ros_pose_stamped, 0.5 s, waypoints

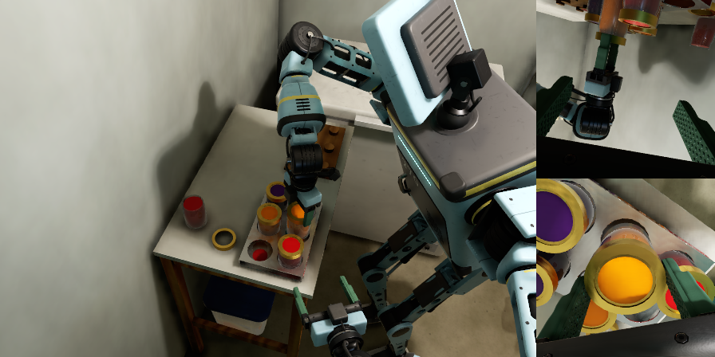R 413 -59 139, 1 -1 -100, -25 97 -1, 70. L 443 199 194, 2 -98 -20, 100 2 0, 100. Base. Camera 666 602 1054, -16 -65 -74, -97 23 1
right_pose: {position: {x: 0.4128, y: -0.0588, z: 0.1390}, orientation: {x: -0.127, y: 0.992, z: -0.003, w: 0.003}}
right_gripper: {position: 0.0696}
left_pose: {position: {x: 0.4425, y: 0.1987, z: 0.1938}, orientation: {x: 0.542, y: 0.552, z: -0.442, w: 0.454}}
left_gripper: {position: 0.0996}
base: {forward: 0.0000, left: 0.0000, turn_left: 0.000}

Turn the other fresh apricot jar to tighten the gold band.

right_pose: {position: {x: 0.4124, y: -0.0600, z: 0.0969}, orientation: {x: -0.127, y: 0.992, z: -0.007, w: 0.005}}
right_gripper: {position: 0.0580}
left_pose: {position: {x: 0.4426, y: 0.1984, z: 0.1938}, orientation: {x: 0.542, y: 0.552, z: -0.442, w: 0.454}}
base: {forward: 0.0000, left: -0.0001, turn_left: 0.000}
